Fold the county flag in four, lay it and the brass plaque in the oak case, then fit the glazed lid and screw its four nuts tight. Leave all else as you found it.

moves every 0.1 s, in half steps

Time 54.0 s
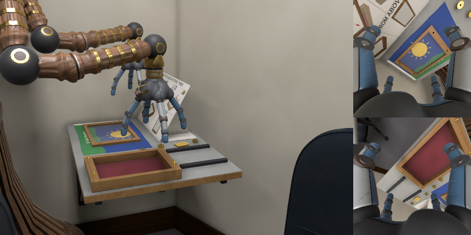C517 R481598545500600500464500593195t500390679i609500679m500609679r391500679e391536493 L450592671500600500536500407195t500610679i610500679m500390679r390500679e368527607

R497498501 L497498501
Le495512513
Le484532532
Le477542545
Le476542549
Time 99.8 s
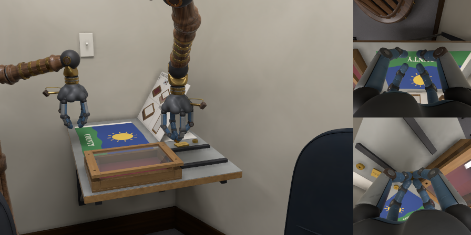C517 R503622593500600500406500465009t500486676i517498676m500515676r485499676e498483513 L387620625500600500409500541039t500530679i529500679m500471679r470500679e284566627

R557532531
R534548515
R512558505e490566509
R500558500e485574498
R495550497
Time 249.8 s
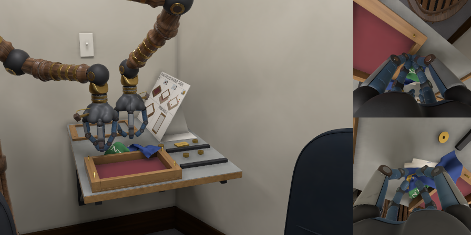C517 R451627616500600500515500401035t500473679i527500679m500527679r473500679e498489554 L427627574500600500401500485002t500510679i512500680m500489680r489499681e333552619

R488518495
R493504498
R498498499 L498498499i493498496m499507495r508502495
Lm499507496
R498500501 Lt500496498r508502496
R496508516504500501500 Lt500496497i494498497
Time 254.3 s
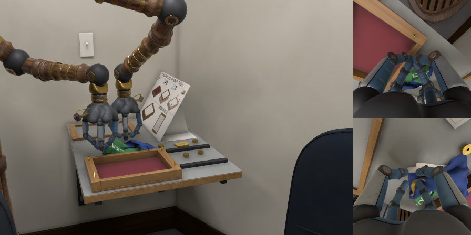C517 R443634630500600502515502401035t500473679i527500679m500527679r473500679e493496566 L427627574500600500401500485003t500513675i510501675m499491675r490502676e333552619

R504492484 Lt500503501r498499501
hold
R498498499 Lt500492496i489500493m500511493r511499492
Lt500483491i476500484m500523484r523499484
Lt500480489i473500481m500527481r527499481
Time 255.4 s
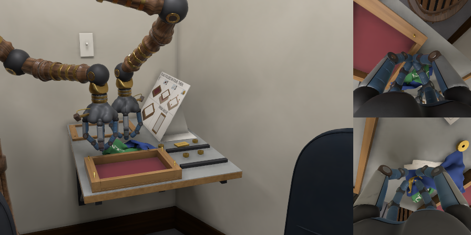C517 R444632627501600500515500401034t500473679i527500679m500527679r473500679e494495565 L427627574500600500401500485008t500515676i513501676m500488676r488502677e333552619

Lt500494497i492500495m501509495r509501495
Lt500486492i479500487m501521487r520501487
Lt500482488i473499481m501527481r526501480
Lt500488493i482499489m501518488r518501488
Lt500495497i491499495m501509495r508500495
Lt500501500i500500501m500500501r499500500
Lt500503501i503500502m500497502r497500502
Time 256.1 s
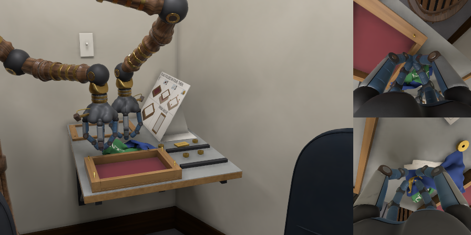C517 R444632627501600500515500401034t500473679i527500679m500527679r473500679e494495565 L427627574500600500401500485003t500513676i510502675m500491675r490502676e333552619

Li502500501m500498501
hold
Lt500494498i494500496m500506496r508499496
Lt500486493i482500488m500519488r520499488
Lt500480488i473499481m500527480r528499480
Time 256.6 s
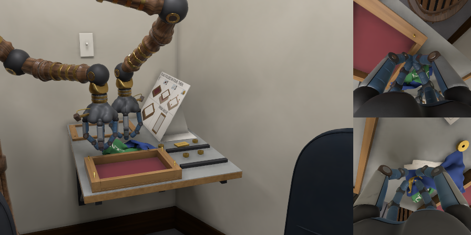C517 R444632627501600500515500401034t500473679i527500679m500527679r473500679e494495565 L427627574500600500401500485002t500513676i510502675m500491675r490502676e333552619

Lt500488493i482499489m500518488r519499488
Lt500495497i492500496m501509495r509499495
Lt500501500i501500501m501500500r500499500
Lt500502501i502501501m501498501r499499501
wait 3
Lt500492495i489500493m500512493r512500492
Lt500484490i478501485m500522485r522499484
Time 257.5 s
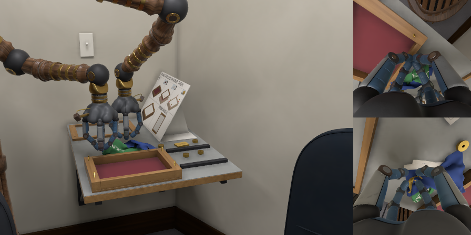C517 R444632627501600500515500401034t500473679i527500679m500527679r473500679e494495565 L427627574500600500401500485004t500514676i510502676m500490676r490502676e333552619

Lt500483489i477501483m500524483r523499483
Lt500491494i487500491m500514491r514500491
Lt500497498i496500497m501505497r504500497
Lt500502501i503500502m501497501r497500501
Lt500502501r498500501
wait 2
Lt500494496i492500495m500509495r510500495
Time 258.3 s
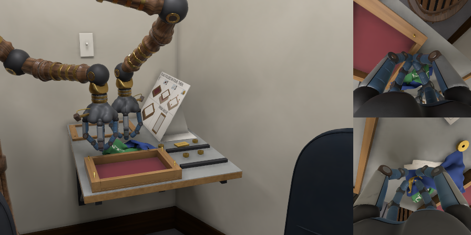C517 R444632627501600500515500401034t500473679i527500679m500527679r473500679e494495565 L427627574500600500401500485008t500516677i512502677m501488676r488502677e333552619

Lt500485492i480500487m500520487r522500487
Lt500481489i476500482m501525482r526500482
Lt500489494i485500490m501515490r516500490
Lt500496497i494500496m501506496r507500496
Lt500502501i503501502m500497502r498500502
Lr498499501
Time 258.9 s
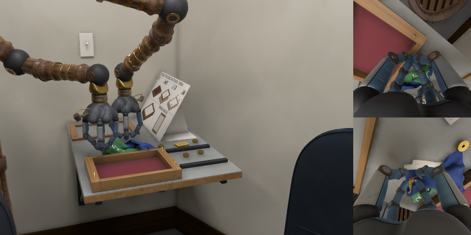C517 R444632627501600500515500401034t500473679i527500679m500527679r473500679e494495565 L427627574500600500401500485007t500515677i512502676m502488676r490501677e333552619

Lt500501500
hold
Lt500496498i495501497m500506497r505500497
Lt500488493i484501489m499517489r517500489
Lt500481488i474501480m499527480r527499480
Lt500488492i483501488m499518487r518499488
Lt500495497i492500495m499508495r508500495
Lt500501501i501500501m500499501r499500501
Lt500503501i504500502m500497502r497500502
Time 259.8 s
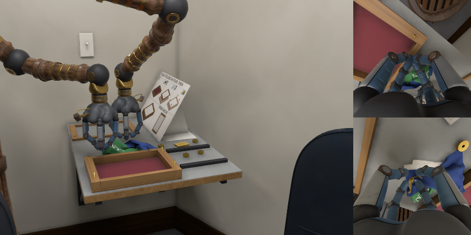C517 R444632627501600500515500401034t500473679i527500679m500527679r473500679e494495565 L427627574500600500401500485004t500513675i510502675m502490675r492501675e333552619

Lm500498501
Li501500501
Lt500495498i494499497m499506497r505500497
Lt500486493i481499489m499519489r518500489
Lt500480488i472499480m499529480r527500480
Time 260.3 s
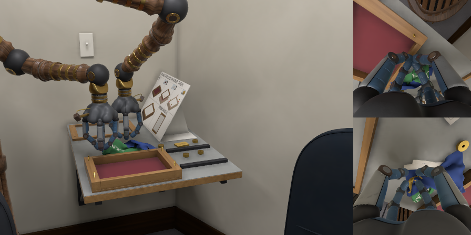C517 R444632627501600500515500401034t500473679i527500679m500527679r473500679e494495565 L427627574500600500401500485003t500513676i510502675m502490675r492501676e333552619

Lt500487493i481500488m499520488r519500488
Lt500494497i490499495m500510494r510500494
Lt500500501i499499500m500501500r500501500
Lt500502501i502499501m500499501r498501501
Lt500501500
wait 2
Lt500494497i492499496m500508495r508501496
Lt500486492i481499487m501520486r519501487
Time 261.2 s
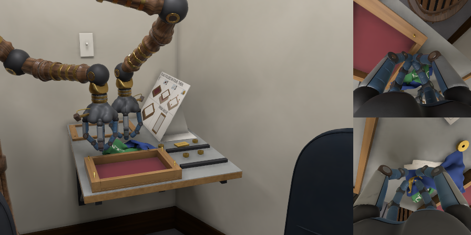C517 R444632627501600500515500401034t500473679i527500679m500527679r473500679e494495565 L427627574500600500401500485007t500515677i512502677m502488677r490501677e333552619

Lt500487492i482499488m501519487r518501488
Lt500495497i492499495m500509495r508501495
Lt500502501i502500501m500499501r498501501
Lm500499501
Lt500501500i501500501m500499500
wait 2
Lt500493497i491499495m500510495r509501495
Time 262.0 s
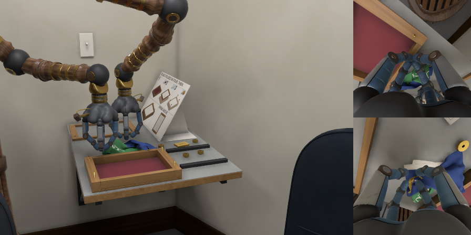C517 R444632627501600500515500401034t500473679i527500679m500527679r473500679e494495565 L427627574500600500401500485008t500516677i513502677m502488677r489501677e333552619

Lt500485491i480499486m500521486r520501486
Lt500482489i475499482m500525482r525501482
Lt500489493i484499489m500516489r515501489
Lt500496497i494499496m500506496r506500496
Lt500502501i503500502m500497502r497500502
Lm499498501
Lt500501500
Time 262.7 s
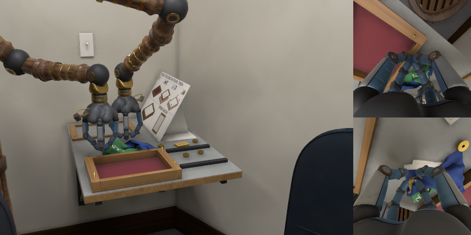C517 R444632627501600500515500401034t500473679i527500679m500527679r473500679e494495565 L427627574500600500401500485009t500516677i513502677m501488677r489501677e333552619

hold
Lt500495496i493500495m499508495r507500495
Lt500486492i480500487m499519487r518500487
Lt500482488i474500481m499526481r525500481
Lt500489494i483500490m500516490r516500490
Lt500496498i493500496m500507496r506500496
Lt500502502i502499502m500498502r497500502
Lt500502501i502499502m500497502
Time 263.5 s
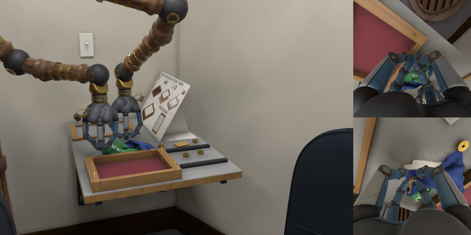C517 R444632627501600500515500401034t500473679i527500679m500527679r473500679e494495565 L427627574500600500401500485005t500514676i511502676m501489676r491501675e333552619

Lt500502500i502499501m500498501r498501501
Li500499500
R496504499 Lt500494497i493499495m501508495r508500496
R494524502t500504498i494500497m500493497r507500497 Lt500485493i481499488m501519487r520500488
R493538504t500502500i498500500m500498500r502500500 Lt500480489i475499482m501526481r526500482
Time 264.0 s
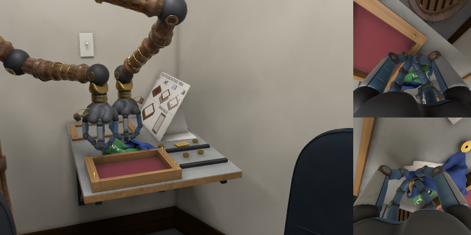C517 R443635627501600500515500401032t500474678i526500678m500526678r474500678e493497565 L427627574500600500401500485005t500514676i510502675m502489675r492501675e333552619

R492534502t500504498i493500497m500493497r507500497 Lt500488494i484499490m500516489r517500490
R496524499t500508496i487500494m500487494r513500494 Lt500495498i493500496m500507496r507500496
R496518499500500500500t500498501i502500501m500502501r498500501 Lt500502501i502500501m500498501r498500501
R498514499t500501500i499500500m500499500r501500500 Li503501501r498500501
Rt500495504i509500505m500509505r491500505 Lt500502500r498500501
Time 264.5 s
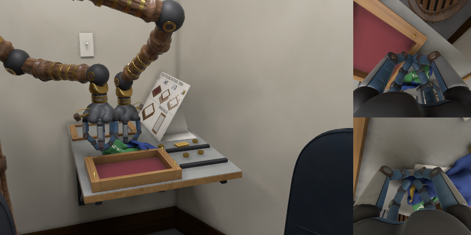C517 R443642628500600500515500401023t500477677i520500676m500520676r480500676e491503567 L427627574500600500401500485009t500515677i512501676m502487676r490500677e333552619

R498500499t500498502 Lm499500500
Rm500506503 Lt500499499i499501499m499502499r501500499
Rt500498501i505500502m500506502r497500501 Lt500489495i486500492m499514492r513500492
Rm500506502 Lt500482490i475500484m499524483r524500483
Ri505499502m500506502r497500501 Lt500482489i475500483m499524482r524500482
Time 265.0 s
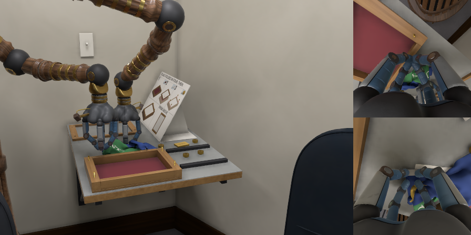C517 R443642628500600500515500401029t500475679i523500678m500524678r476500679e491503567 L427627574500600500401500485003t500512676i509501675m501489675r492500675e333552619

Ri505499502m500505502 Lt500490494i485500491m499515490r515500490
Lt500496498i494500497m500506497r506500497
R499502498i505499503r497499501 Lt500502501i503499502m500497502r497501502
R499504498i506499503m500505502 Lm500498501
Lt500501500
hold
R499506498i507499503 Lt500497498i496499498m500505498r503501498
Lt500489493i485499490m501516490r515501490
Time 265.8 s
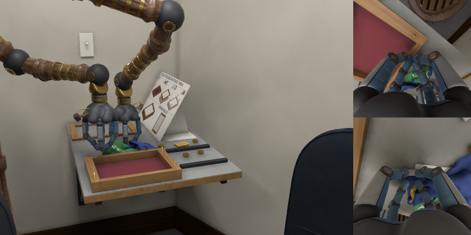C517 R443642628500600500515500401029t500475679i523500678m500524678r476500678e491503567 L427627574500600500401500485008t500514677i511501676m501487676r490501676e333551619

Rr497499501 Lt500482488i475499481m501526481r525501481
Ri508498504 Lt500487492i482499487m501519487r518501487
Rm500505503 Lt500494496i491499494m500510494r509501494
Ri509498504 Lt500501500i500500501m500501500r500500501
Rm500506503 Lt500503501i504500502m500498502r496500502
hold
Ri510498504
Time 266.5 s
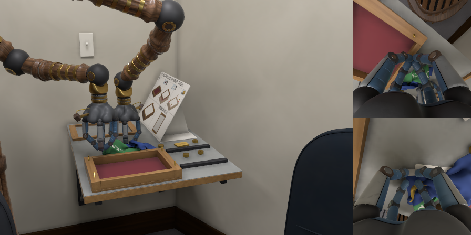C517 R443642628501600500515500401029t500475679i523500678m500524679r475500679e491503567 L427627574500600500401500485009t500516677i512502676m501487677r489501676e333551619

Rr498500502 Lt500495499i496500498m500505497r505500498
Rt500501500i508498504m500505503 Lt500486494i483499490m499518489r518500490
Rt500505500i498499502m500497501r504500501 Lt500480488i473499481m500528480r528500481
Ri497500501m500495500r505500500 Lt500485490i478499485m500522484r522500484
R499506498t500505500i495500500m500494500r506500500 Lt500492495i488500493m500513492r513500492
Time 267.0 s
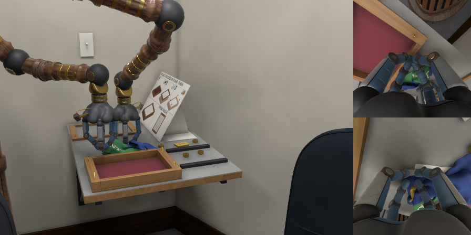C517 R443642628501600500515500401023t500479679i521500679m500522679r478500679e491502567 L427627574500600500401500485002t500511676i510501675m502490675r492500675e333551619

Rt500505500i495500500m500494500r506500500 Lt500498499i497500498m500504498r504499498
Rt500505500i496500501m500495500r505500500 Lt500502501i503500502m500498502r497499502
R498504499t500506500i496500501m500495500r506500500 Lt500502500i502501501m501498501r498499501
Rt500506499i495500500m500494499r506501499 Lt500501500
Rt500506500i495500500m500494500r506501500 Lm500501499
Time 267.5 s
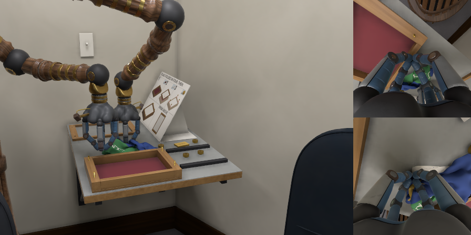C517 R443642628501600500515500401009t500487679i514500679m499515679r486500679e491502567 L427627574500600500401500485009t500515677i513502677m502487677r489500677e333551619

Rt500506500i501500500m501494500r506500500 Lt500491495i488500493m500513492r512500492
Rt500506499i502500500m501494499r507500499 Lt500483489i477500484m500524483r523500483
Rt500508498m501492500r503500498 Lt500482488i474500481m500526480r526499481
Rt500502498m500492501r502499498 Lt500489493i484500489m499517488r516499489
Rm500492500 Lt500496497i493500495m499508495r507500496
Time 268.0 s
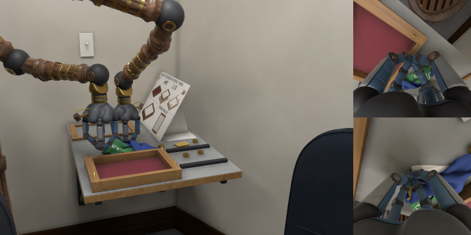C517 R443642628500600500515500401000t500491680i515500679m500508681r487502680e491502567 L427627574500600500401500485003t500512675i510502675m503490675r493500675e333551619

Rt500512494i486500493m500486490r518498491 Lt500502501i502499501m499499501r497500502
R498506499t500520489i474501485m500477480r530500482 Lt500503501i503499502m499498502r496500502
Rt500526483i467501477m499469471r537501474
Rt500524484m499468473
Lt500491496i489499493m500512492r512500493
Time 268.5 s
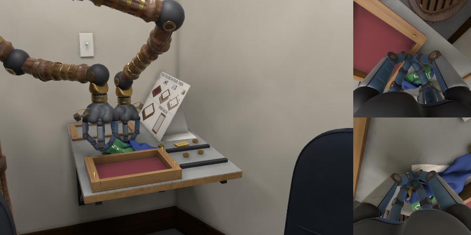C517 R443642628500600500515500401000t500494679i512500678m501508680r489501680e491502567 L427627574500600500401500485009t500516677i513502677m502487677r489500677e333552619

Ri471499479r535499475 Lt500482490i476499484m500525483r524500484
Lt500481489i474499481m500527480r527500481
R499506496 Lt500489493i483499489m499518488r517501489
Lt500495497i492500495m499509495r508501495
Lt500502501i501500501m499500501r499501501
Lt500502501i503500501m498498501r498502501
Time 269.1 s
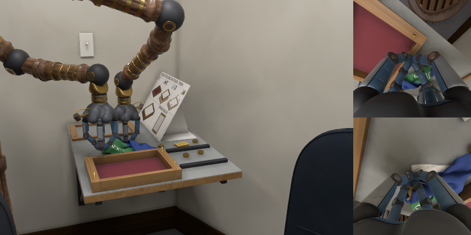C517 R443642628500600500515500401000t500494679i512500678m501508680r489501680e491502567 L427627574500600500401500485006t500514676i512502676m502488676r490500676e333551619

Li502500501
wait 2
Li498500500m499501500
Lt500495497i491500496m499507496r507501496
Lt500487492i479499488m499518488r518501488
Lt500486492i479500487m499519487r519501487
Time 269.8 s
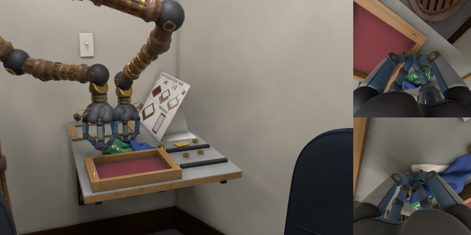C517 R443642628500600500515500401000t500494679i512500678m501508680r489501680e491502567 L427627574500600500401500485004t500513676i509501675m500489675r491501675e333551619

R499504498 Lt500494497i490500495m499509495r509501495
Lt500501501i500499501m500500501r499501501
Li501499501m500498501r498500501
Lt500501500
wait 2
Lt500494496i492499495m501509495r508501495
Lt500486492i480499487m501520487r519501487
Lt500481488i474499481m501526481r526501481
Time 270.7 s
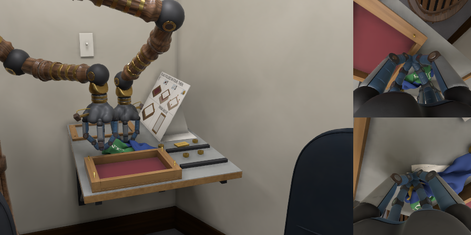C517 R443642628500600500515500401000t500494679i512500678m501508680r489501680e491502567 L427627574500600500401500485004t500513676i509501676m500489675r491501675e333551619

Lt500488493i483499489m500517489r516501489
R499496496 Lt500496497i492500495m500508495r507500496
R499482496 Lt500502501i501500501m500499501r498500502
R498468499 Lt500502501i502500501m500498501r497500502
R496462499 Lr498500501
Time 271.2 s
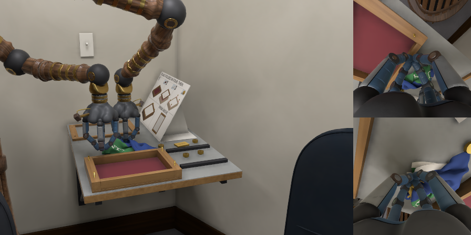C517 R443638628500600500515500401000t500494679i512501678m501508680r489501680e492500567 L427627574500600500401500485009t500515677i511501677m500487676r490501677e333552619

R496464499
R498464499 Lt500495497i493500496m500507496r506500496
R499474498 Lt500487492i482500488m500518488r518500488
Lt500481487i473500480m500527480r526500480
Lt500488493i483501489m500517489r517500489
Lt500495497i492500495m500508496r507500496
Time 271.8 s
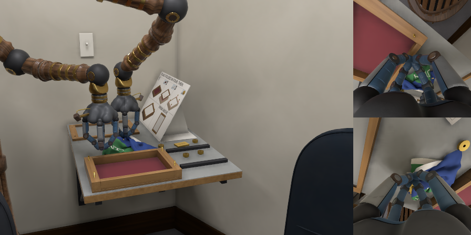C517 R443632628500600500515500401000t500494679i512501678m501508680r489502680e494495566 L427627574500600500401500485004t500512675i508501675m500489674r492501674e333552619

Lt500502501i501500501m500499501r498500502
R498496499 Lt500502501i503500502m499498502r497500502
Li502500501m499499501
hold
Lt500497498i496500498m500505497r503500498
Lt500489493i485500490m500516489r515500490
Lt500482488i475500481m500526481r525500481
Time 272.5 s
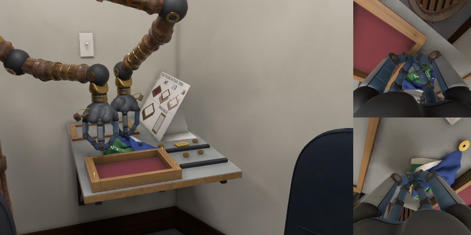C517 R443631628500600500515500401000t500494679i512501678m501508680r489502680e494495566 L427627574500600500401500485006t500514676i509501676m500488676r490501676e333552619

Lt500487492i482500487m500519487r518500487
Lt500494497i491500495m500510495r509500495
Lt500501500i500499500m500501500r500500501
Lt500503501i503500502m500498502r497500502
Li503500501
hold
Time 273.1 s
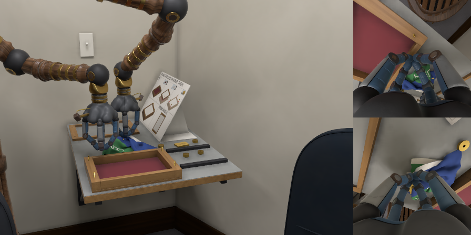C517 R443631628500600500515500401000t500494679i512501678m501508680r489502680e494495566 L427627574500600500401500485009t500516676i511501676m500487676r489501676e333552619

Lt500495499i496500498m500505497r504500498
Lt500486494i483499490m500518489r517500490
Lt500480488i473499481m500528480r527500480
Lt500485491i480500486m500522485r521500485
Lt500492495i489500493m500513492r511500493
Lt500499499i498500499m500503498r502499499
Lt500502501i503501502m501498501r497499502
hold
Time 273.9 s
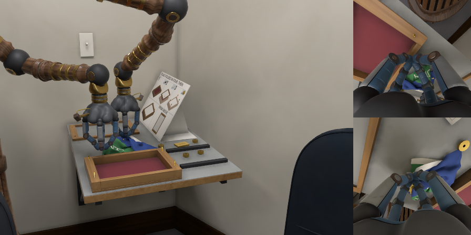C517 R443631628500600500515500401000t500494679i512501678m501508680r489502680e494495566 L427627574500600500401500485007t500514677i510501676m500488676r490501676e333552619

hold
Li500501500
Lt500494496i492501495m500509495r508499495
Lt500486491i481501486m500520486r520499486
Lt500482488i476501481m500525481r525499481
Lt500490494i485501490m500516490r515499490
Lt500496498i495500497m500506497r505500497
Lt500503501i503500502m500497502r496500502
Li503500502
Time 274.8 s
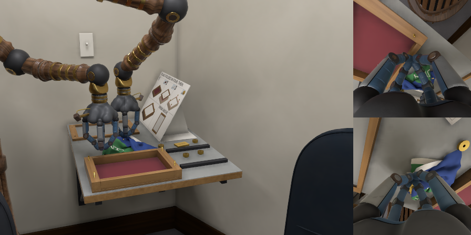C517 R443631628500600500515500401000t500494679i512501678m501508680r489502680e494495566 L427627574500600500401500485005t500513676i510501675m501489675r491501675e333552619

hold
Lt500498499i498499499m500503499r502500499
Lt500489494i485499491m500516491r515500491
Lt500481489i475499482m500526482r526500482
Lt500483490i478499484m500523483r523500484
Lt500490495i487500491m500514491r514500492
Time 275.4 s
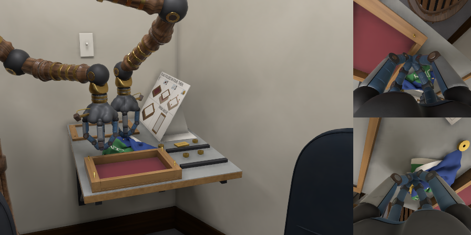C517 R443631628500600500515500401000t500494679i512501678m501508680r489502680e494495566 L427627574500600500401500485003t500512675i509501675m501490675r492501675e333552619

Lt500497499i496500498m500505497r504500498
Lt500502501i503501502m499498501r498501502
Lr498501501
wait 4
Lt500496498i496501498m499505498r504501498
Lt500488493i485501490m499516490r516501490
Lt500485491i480501486m499521486r521501486
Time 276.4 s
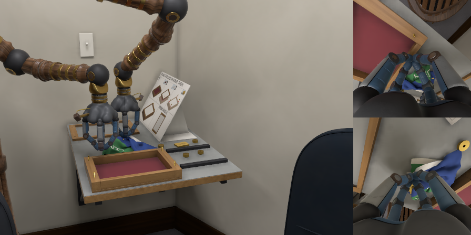C517 R443631628500600500515500401000t500494679i512501678m501508680r489502680e494495566 L427627574500600500401500485007t500515677i511502677m500488676r490501676e333552619

Lt500492495i490501493m499511493r511501493
Lt500499500i500501500m499501500r501500500
Lt500501501i503500502m500498502r498500502
R499496498 L494496502t500501500m500498501r498500501
R506476494 L475486514t500504500i506500501m500494501r495500501
R515454487 L454474527t500510501i513501502m499486502r487500502
R520444483 L440468537t500513501i517500502m500483502r483500502e450508536
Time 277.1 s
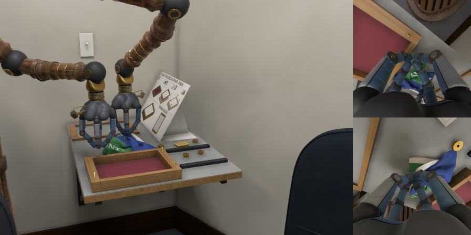C517 R445627626500600500515500401000t500494679i512501678m501508680r489501680e495490564 L423624577501600500401501485016t500519677i516502677m500483677r485502677e327553622

R523446480 L438466542t500510501e447506539
R527454473500506500500 L444472549501502502500t500504501i507499501m500494501r492499501e450504536
R532464467500516500500 L452480554i502499500r498499500
R537474464498524501500 L463486557t500499500i499499500m500501500r500499500
R538484459498532501500 L469490557501502502500t500499500m500502500
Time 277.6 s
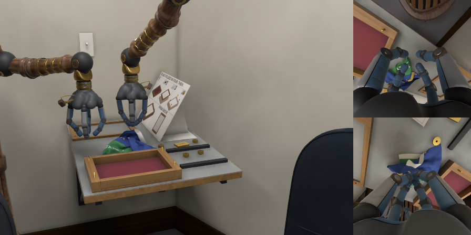C517 R453615619500600500504500400000t500494679i512501678m501508680r489502680e499480552 L409617591501600500401501486038t500528679i528501679m500471679r472501679e312555631

R539488455500534500500 L474496560501504502500t500499500r501500500
R538490453500534500500 L481498560t500499500i499499500
R538492453500536500500 L488500562501502502500t500499500m500501500e487482527
R540494454500536500500 L494502562501504502500m500501500
R542492454500534500500 L507506563i499500500
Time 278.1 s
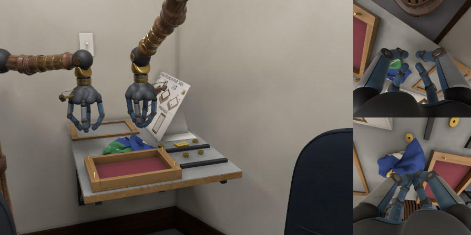C517 R465613607500600500471500404000t500494679i512501678m501508680r489502680e501478533 L405617608500600500401500489034t500527679i527500679m500473679r473501679e305553638

R540492452500534500500t500517489i478499485m499473481r528498481 L517510557t500499500i499500500m500502500r501499500
R537492455499532498500t500510494i487499492m500483489r519498489 L528512552m500501500
R531494463498526499500t500504497i496498497m501492494r509497494 L537512545i499500500
R516494478498514501500t500502498i498498498m501495496r507498496 L539512540
R504496493500504500500i498498498r507498496 L533510534
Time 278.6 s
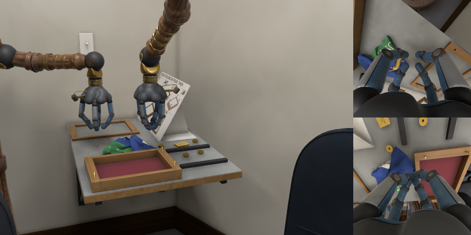C517 R474612597500600500448500415000t500492679i514500678m501509680r488501680e500476520 L414621622499600499401499489032t500526679i526500679m500474679r474500679e311548640

R498498499 L517504520
Rr507499496 L502500506
Rt500503498 Le504494505
L497498497
hold
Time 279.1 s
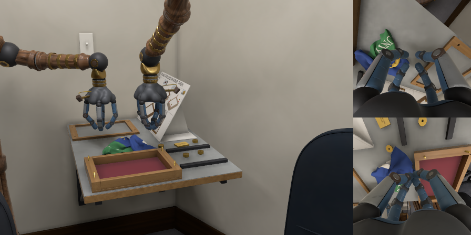C517 R474612597500600500448500415000t500492679i515499678m502509679r487501680e500476519 L417622625500600500401500489032t500526679i526500679m500474679r474500679e313546641

R501500502500504500500r507500497 L502500499
R504510513500516500500r506500497 L520504504
R507520523500528500500 L540506509
R511526528500534500500 L553508509
R511526530500536500500 L557508510
